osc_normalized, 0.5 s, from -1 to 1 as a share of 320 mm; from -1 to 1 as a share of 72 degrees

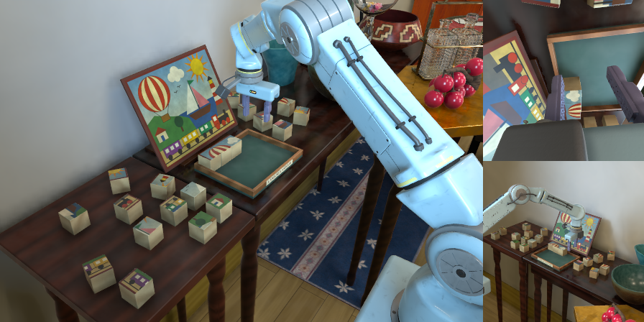R 638 -280 92, 0 0 -100, -100 -7 0, 49. Base. Camera 104 513 595, 47 -68 -57, -82 -58 1

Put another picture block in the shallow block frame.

[-0.093, -0.409, -0.045, 0.002, 0.003, 0.133, -0.39, 0.000, 0.000, 0.000]
